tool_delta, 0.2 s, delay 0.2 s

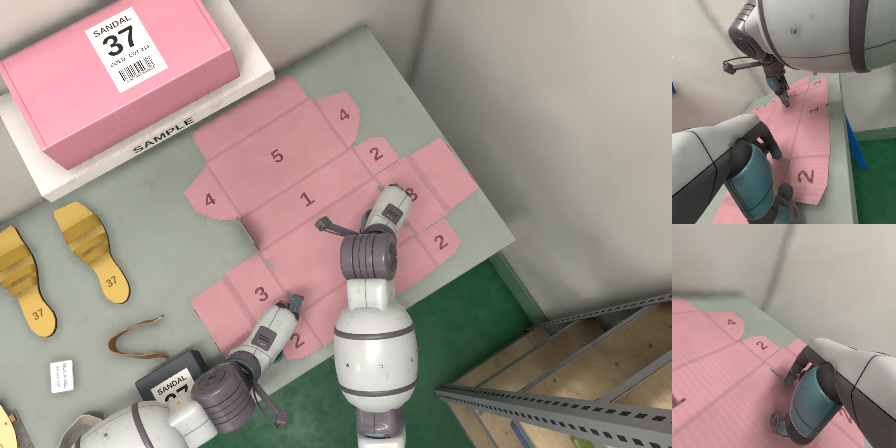R 93 1223 316, -9 99 11, 62 -3 78, 25, tips 22 28 151, 23 92 149, 8 56 79. L -99 1219 82, 6 99 14, -41 15 -90, 26, tips 24 -26 133, 25 -91 135, 9 -55 93. Base. Camera 1245, 0 97 24, 100 0 0

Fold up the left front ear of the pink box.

R495524505499501503505t500495501i500500500m500500500 L500503511500500500501t500500500i499500500m499500500 B500500500
